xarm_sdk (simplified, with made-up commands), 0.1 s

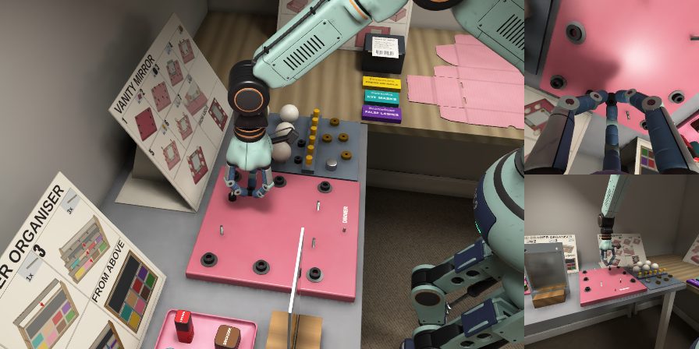R 552 84 93, 0 -1 -100, -2 100 -1, 12, tips 0 -14 146, 12 7 146, -12 7 146. Base. Camera 407 822 841, 12 -72 -68, -99 -17 1
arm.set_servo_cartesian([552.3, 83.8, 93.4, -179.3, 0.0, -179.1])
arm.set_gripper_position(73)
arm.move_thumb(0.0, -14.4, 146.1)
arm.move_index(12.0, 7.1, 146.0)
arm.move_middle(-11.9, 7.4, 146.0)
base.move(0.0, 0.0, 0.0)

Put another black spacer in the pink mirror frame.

arm.set_servo_cartesian([577.5, 126.7, 88.0, -179.8, 0.2, -184.7])
arm.set_gripper_position(0)
arm.move_thumb(0.0, -6.6, 142.4)
arm.move_index(2.3, 1.6, 140.6)
arm.move_middle(-2.2, 1.9, 140.5)
